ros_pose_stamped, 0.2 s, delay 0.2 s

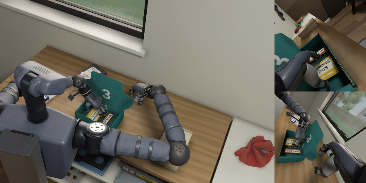R 449 -322 1007, 15 14 -98, 72 67 21, 45, tips 15 17 124, 24 77 125, 6 77 125, -10 40 66, -21 39 59. L 461 -95 809, 1 0 -100, 24 97 0, 80, tips 15 1 124, 24 -94 125, 6 -94 125, -10 -41 66, -21 -39 59. Base. Camera -668 -455 2160, 71 8 -70, 20 -98 8
right_pose: {position: {x: 0.4494, y: -0.3215, z: 1.0067}, orientation: {x: 0.398, y: 0.912, z: 0.096, w: 0.042}}
right_gripper: {position: 0.0449}
right_thumb: {thumb_x: 0.0145, thumb_y: 0.0169, thumb_z: 0.1243}
right_index: {index_x: 0.0235, index_y: 0.0769, index_z: 0.1254}
right_middle: {middle_x: 0.0063, middle_y: 0.0768, middle_z: 0.1252}
right_ring: {ring_x: -0.0100, ring_y: 0.0405, ring_z: 0.0662}
right_little: {little_x: -0.0214, little_y: 0.0393, little_z: 0.0595}
left_pose: {position: {x: 0.4608, y: -0.0946, z: 0.8085}, orientation: {x: 0.121, y: 0.993, z: 0.000, w: 0.005}}
left_gripper: {position: 0.0798}
left_thumb: {thumb_x: 0.0148, thumb_y: 0.0008, thumb_z: 0.1243}
left_index: {index_x: 0.0239, index_y: -0.0939, index_z: 0.1255}
left_middle: {middle_x: 0.0063, middle_y: -0.0941, middle_z: 0.1253}
left_ring: {ring_x: -0.0101, ring_y: -0.0405, ring_z: 0.0658}
left_little: {little_x: -0.0213, little_y: -0.0394, little_z: 0.0594}
base: {forward: 0.0000, left: 0.0000, turn_left: 0.000}

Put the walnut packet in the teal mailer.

right_pose: {position: {x: 0.4492, y: -0.3213, z: 1.0071}, orientation: {x: 0.398, y: 0.912, z: 0.096, w: 0.042}}
right_gripper: {position: 0.0452}
right_thumb: {thumb_x: 0.0147, thumb_y: 0.0167, thumb_z: 0.1243}
right_middle: {middle_x: 0.0063, middle_y: 0.0772, middle_z: 0.1252}
right_ring: {ring_x: -0.0103, ring_y: 0.0405, ring_z: 0.0666}
right_little: {little_x: -0.0205, little_y: 0.0393, little_z: 0.0596}
left_pose: {position: {x: 0.4626, y: -0.0832, z: 0.8841}, orientation: {x: 0.121, y: 0.991, z: -0.008, w: 0.065}}
left_gripper: {position: 0.0799}
left_thumb: {thumb_x: 0.0148, thumb_y: 0.0007, thumb_z: 0.1244}
left_index: {index_x: 0.0238, index_y: -0.0936, index_z: 0.1254}
left_middle: {middle_x: 0.0062, middle_y: -0.0943, middle_z: 0.1252}
left_little: {little_x: -0.0209, little_y: -0.0394, little_z: 0.0596}
base: {forward: -0.0001, left: 0.0000, turn_left: 0.000}
